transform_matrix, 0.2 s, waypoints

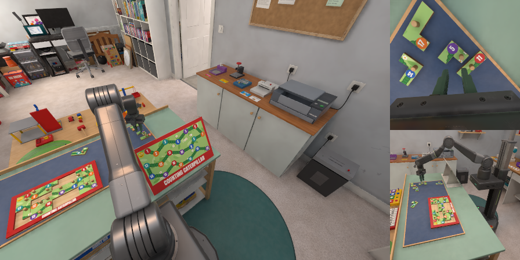R 729 -200 833, 0 1 -100, -66 -76 -1, 25. Base. Head -38 44. Camera -107 -45 1544, 58 -44 -69, -61 -79 0
matrix: 0.755 -0.656 -0.003 0.729 -0.656 -0.755 0.010 -0.200 -0.008 -0.005 -1.000 0.833; gripper: 0.025
base: 0.000 0.000 0.000
head: -0.657 0.759

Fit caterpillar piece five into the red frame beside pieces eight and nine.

matrix: 0.767 -0.641 0.000 0.733 -0.641 -0.767 -0.003 -0.223 0.002 0.002 -1.000 0.822
head: -0.654 0.760
